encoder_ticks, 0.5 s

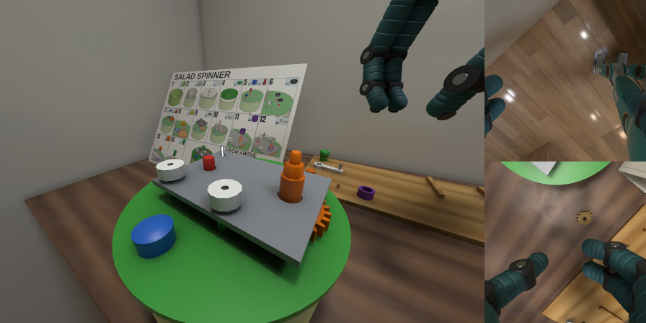R joints 88 85 -55 136 112 -93 85, 301 -233 209, -1 1 -100, 98 -21 -1, 30, tips 0 -24 145, 12 23 146, -12 23 146. L joints 90 128 -56 127 -56 101 -63, 233 419 302, 1 0 -100, -1 -100 0, 112, tips 0 65 146, 12 -64 147, -12 -64 147. Torso joints 478. Base. Head -18 24. Camera 196 -29 216, 87 -28 -41, -31 -95 0
3052,3020,1424,3593,3318,986,3016,30,0,-24,145,12,23,146,-12,23,146,3074,3500,1415,3489,1413,3195,1327,112,0,65,146,12,-64,147,-12,-64,147,478,0,0,2048,1842,2322

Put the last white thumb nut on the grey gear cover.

2862,3315,1426,3618,3291,1128,2353,31,0,-24,145,12,23,147,-12,23,146,3074,3499,1415,3489,1412,3195,1327,112,0,66,146,12,-64,147,-12,-65,147,478,0,0,2048,1843,2322
